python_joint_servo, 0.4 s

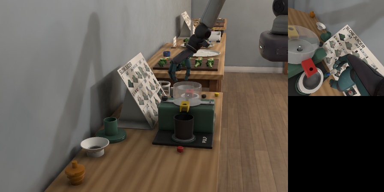R joints 47 56 23 111 -82 -14 20, 489 -106 187, 0 0 -100, 89 46 0, 38, tips 15 20 124, 24 73 125, 6 74 125, -10 40 66, -21 39 60. Torso joints 841. Base. Camera 275 1449 603, 23 -92 -30, -97 -24 -3
arm.servo_j([0.814, 0.969, 0.395, 1.942, -1.428, -0.253, 0.346])
arm.gripper.move(0.038)
arm.move_thumb(0.015, 0.020, 0.124)
arm.move_index(0.024, 0.073, 0.125)
arm.move_middle(0.006, 0.074, 0.125)
arm.move_ring(-0.010, 0.040, 0.066)
arm.move_little(-0.021, 0.039, 0.060)
torso.move(0.841)
base.move(0.000, 0.000, 0.000)

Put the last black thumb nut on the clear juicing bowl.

arm.servo_j([0.885, 0.984, 0.221, 1.938, -1.046, -0.363, 0.164])
